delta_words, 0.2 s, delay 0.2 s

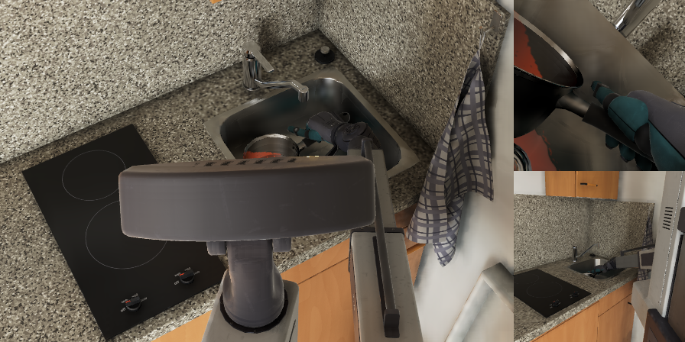R 105 1519 1269, -12 96 27, -51 -29 81, 0, tips 64 97 79, 21 35 73, 5 31 67, -11 28 62, -27 33 64. Camera 1541, -2 79 61, 100 3 0

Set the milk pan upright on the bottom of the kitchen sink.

R left 2 up 1 near 1 tipleft 1t500499501i500499495m500502495r500501496l500500499
